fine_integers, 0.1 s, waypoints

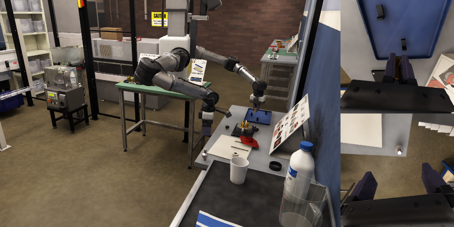R 246 -493 187, 0 0 -100, 0 -100 0, 94. L 570 99 92, 1 0 -100, 90 -43 0, 11. Camera 276 -1651 746, -17 91 -39, 98 19 1
24645,-49265,18653,31410,-1,3,9400,57031,9854,9237,-26592,-16720,-114,1108

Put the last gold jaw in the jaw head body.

24606,-49284,18661,31413,-44,6,9400,55871,6602,9443,-27083,-15888,-34,8
